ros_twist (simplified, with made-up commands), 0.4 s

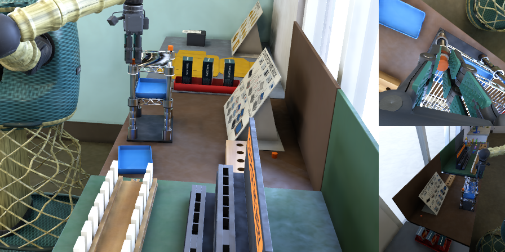R 473 -331 302, 0 0 -100, -29 96 0, 15. Base. Camera 747 -2013 753, -4 93 -38, 100 6 5

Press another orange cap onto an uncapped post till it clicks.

twist: {linear: {x: 0.001, y: 0.000, z: 0.018}, angular: {x: 0.00, y: 0.00, z: 0.00}}
gripper: {position: 0.000}
cmd_vel: {linear: {x: 0.000, y: 0.000}, angular: {z: 0.000}}
